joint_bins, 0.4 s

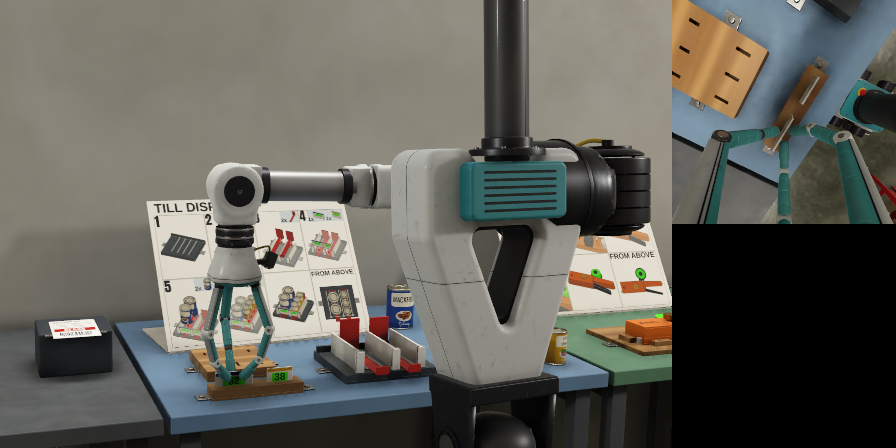R joints 90 3 -88 83 -95 91 86, 458 168 860, 0 0 -100, -100 10 0, 16, tips 0 -14 199, 13 7 199, -12 7 199. Torso joints 293. Base. Camera -892 672 1298, 89 -44 -14, -45 -89 2

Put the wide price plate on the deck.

129 127 127 128 127 129 128 11 128 131 128 125 126 128 131 127 128 128 128 128 128
